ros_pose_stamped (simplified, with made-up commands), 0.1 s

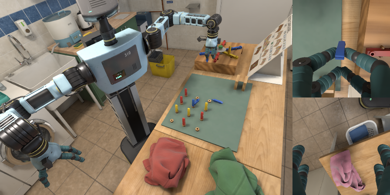R 360 -440 258, 0 0 -100, 0 100 0, 112, tips 19 -66 131, 19 66 131, -19 66 131, -19 -66 131. L 220 561 170, 1 -1 -100, -39 92 -1, 5, tips 19 9 129, 19 -12 130, -19 -4 130, -19 5 130. Base. Camera 802 -257 776, -66 32 -68, 58 79 -19
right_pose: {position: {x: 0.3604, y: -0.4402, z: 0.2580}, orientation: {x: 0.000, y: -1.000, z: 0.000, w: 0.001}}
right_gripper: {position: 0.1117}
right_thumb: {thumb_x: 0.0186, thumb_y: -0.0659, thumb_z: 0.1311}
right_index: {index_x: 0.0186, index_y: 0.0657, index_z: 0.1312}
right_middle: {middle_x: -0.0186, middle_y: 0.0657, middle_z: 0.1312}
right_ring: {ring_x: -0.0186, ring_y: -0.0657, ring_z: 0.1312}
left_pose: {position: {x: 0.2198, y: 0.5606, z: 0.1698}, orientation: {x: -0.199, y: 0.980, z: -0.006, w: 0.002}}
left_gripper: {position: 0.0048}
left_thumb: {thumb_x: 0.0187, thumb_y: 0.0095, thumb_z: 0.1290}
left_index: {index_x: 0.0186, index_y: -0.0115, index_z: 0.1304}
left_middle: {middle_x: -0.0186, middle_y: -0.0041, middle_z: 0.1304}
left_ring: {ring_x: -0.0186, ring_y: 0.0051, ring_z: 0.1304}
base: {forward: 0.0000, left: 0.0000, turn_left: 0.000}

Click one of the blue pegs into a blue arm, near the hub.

right_pose: {position: {x: 0.3604, y: -0.4402, z: 0.2580}, orientation: {x: 0.000, y: -1.000, z: 0.000, w: 0.000}}
left_pose: {position: {x: 0.1750, y: 0.6329, z: 0.1736}, orientation: {x: -0.329, y: 0.944, z: 0.002, w: -0.001}}
left_gripper: {position: 0.0000}
left_thumb: {thumb_x: 0.0190, thumb_y: -0.0145, thumb_z: 0.1150}
left_index: {index_x: 0.0186, index_y: 0.0285, index_z: 0.0984}
left_middle: {middle_x: -0.0186, middle_y: 0.0339, middle_z: 0.0958}
left_ring: {ring_x: -0.0186, ring_y: -0.0334, ring_z: 0.0968}
base: {forward: 0.0000, left: 0.0001, turn_left: 0.000}
